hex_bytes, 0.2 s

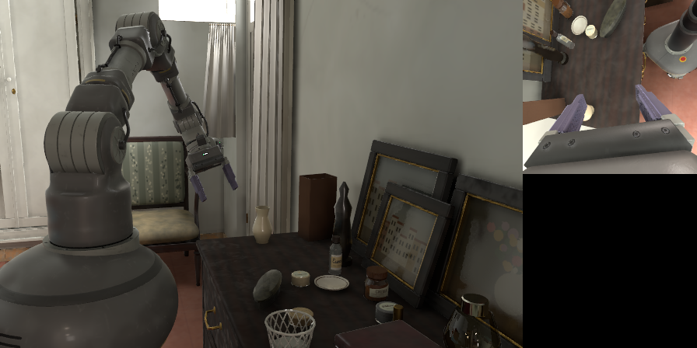R -118 298 1301, 42 85 -33, -85 24 -46, 88. Camera 486, 0 19 98, 100 -1 0

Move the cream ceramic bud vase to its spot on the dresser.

71376C88E8B589A67C105
